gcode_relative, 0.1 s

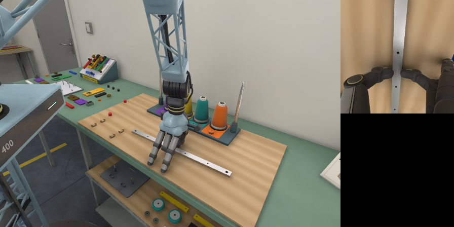R 576 191 15, 0 0 -100, -59 -81 1, 15, tips 0 -21 157, 30 116 165, 0 17 159, -30 116 165. Base. Camera 531 -416 526, 3 87 -49, 100 -3 2

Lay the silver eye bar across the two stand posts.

G91 G1 X0.3 Y-0.2 Z0.9 A0.0 B0.0 C0.0 S0.4
M100 (index) 0.0 -1.4 1.1
